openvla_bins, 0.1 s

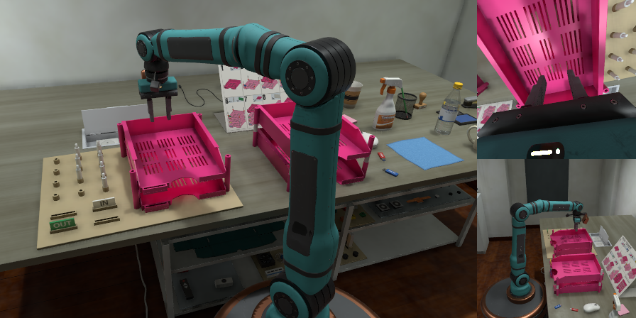R -247 -134 1244, -3 85 52, -94 15 -30, 42. Camera 734, 4 -85 -52

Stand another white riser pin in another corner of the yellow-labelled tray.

111 133 122 128 128 128 97
